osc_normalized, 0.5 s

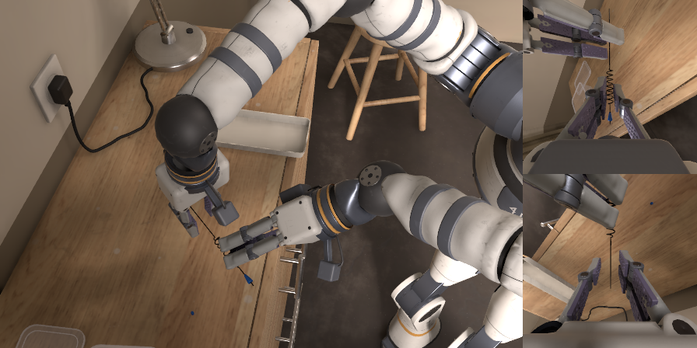R 507 -268 113, -4 -16 -99, 100 5 -5, 29. L 491 -187 105, 69 -42 -59, -68 -9 -73, 11. Camera 662 134 756, -34 -51 -79, -83 56 -1

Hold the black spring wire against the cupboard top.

[0.025, 0.045, 0.131, 0.018, 0.003, 0.013, 0.50, 0.000, 0.000, 0.000, 0.000, 0.000, 0.000, 0.99]
